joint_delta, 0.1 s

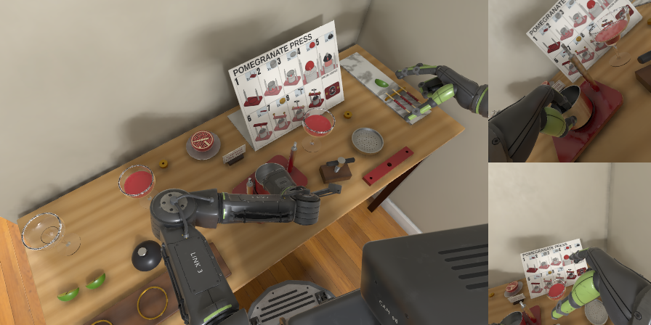R joints 11 65 28 125 -100 69 -119, 442 -323 367, 38 66 -65, 92 -34 19, 96, tips 15 -12 123, 23 106 124, 6 106 125, -10 40 66, -22 39 60. L joints 81 13 -106 115 31 -94 112, 431 -20 80, 16 1 -99, -99 -6 -16, 0, tips 16 -40 122, 21 -53 125, 7 -52 124, -10 -43 56, -22 -42 51. Torso joints 458. Base. Camera 96 190 915, 48 -15 -87, -33 -94 -2

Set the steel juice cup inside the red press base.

Rt500500500i499500500m500500500r500500500l500500500 L500502499502498499501501t503471485i498519491m498516489r500501500l501501501 B500500500
